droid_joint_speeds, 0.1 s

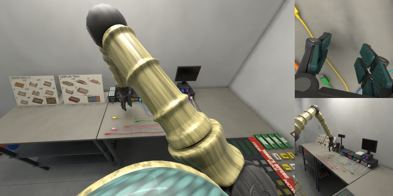R joints 125 -14 -7 98 32 -28 -44, 779 -161 85, 5 2 -100, 39 -92 0, 56. Torso joints 727. Base. Head -27 42. Camera 125 -39 762, 66 -34 -67, -46 -89 0

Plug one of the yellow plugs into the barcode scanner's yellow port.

[0.00, -0.06, 0.32, -0.01, -0.37, 0.11, -0.62, 0.46, 0.027, 0.000, 0.000, 0.00, 0.00, 0.00]
